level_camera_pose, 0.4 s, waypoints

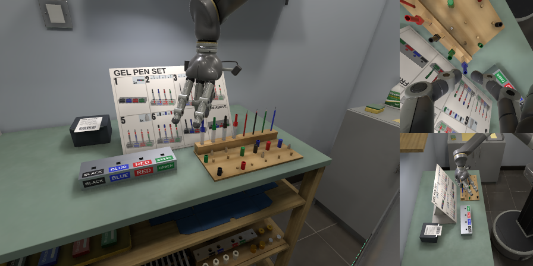R 16 235 593, -2 100 -6, -38 -6 -92, 15, tips 0 -20 176, 30 124 158, 0 18 178, -30 124 158. Camera 389, 1 46 89, 100 -3 0
R504559398498600494462494408015t500500500i500500500m500500500r500500500

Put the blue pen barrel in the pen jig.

R504564398498600494462494408016i500501499m500501500r500501499
